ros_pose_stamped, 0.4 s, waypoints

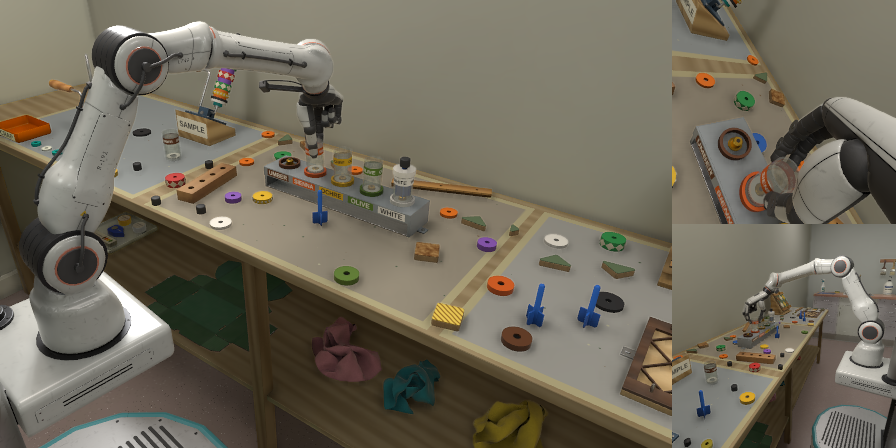R 749 70 943, 7 -1 -100, 75 66 5, 37, tips 20 36 176, 35 93 178, 8 94 177, -14 61 80, -31 59 72. Base. Camera -230 -932 1518, 63 59 -50, 69 -73 1
pose: {position: {x: 0.7489, y: 0.0699, z: 0.9435}, orientation: {x: 0.410, y: 0.911, z: 0.010, w: 0.033}}
gripper: {position: 0.0366}
thumb: {thumb_x: 0.0200, thumb_y: 0.0356, thumb_z: 0.1764}
index: {index_x: 0.0347, index_y: 0.0929, index_z: 0.1785}
middle: {middle_x: 0.0082, middle_y: 0.0940, middle_z: 0.1772}
ring: {ring_x: -0.0140, ring_y: 0.0613, ring_z: 0.0796}
little: {little_x: -0.0313, little_y: 0.0593, little_z: 0.0721}
base: {forward: 0.0000, left: 0.0000, turn_left: 0.000}

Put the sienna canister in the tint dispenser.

pose: {position: {x: 0.7510, y: 0.0634, z: 0.9286}, orientation: {x: 0.412, y: 0.911, z: 0.027, w: -0.010}}
gripper: {position: 0.0220}
thumb: {thumb_x: 0.0244, thumb_y: 0.0727, thumb_z: 0.1653}
index: {index_x: 0.0311, index_y: 0.0728, index_z: 0.1725}
middle: {middle_x: 0.0077, middle_y: 0.0775, middle_z: 0.1708}
ring: {ring_x: -0.0142, ring_y: 0.0613, ring_z: 0.0796}
little: {little_x: -0.0308, little_y: 0.0593, little_z: 0.0720}
